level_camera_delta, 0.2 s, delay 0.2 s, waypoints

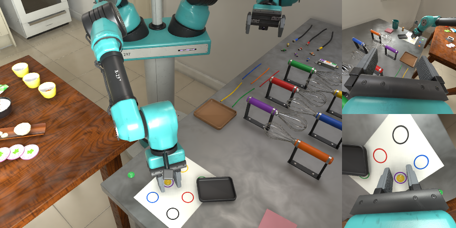R -8 656 427, 12 93 -35, -95 1 -31, 34. L 310 434 878, -26 18 -95, -96 2 27, 94. Camera 1476, 0 68 73, 100 0 0

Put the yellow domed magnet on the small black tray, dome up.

R500499500499501500479
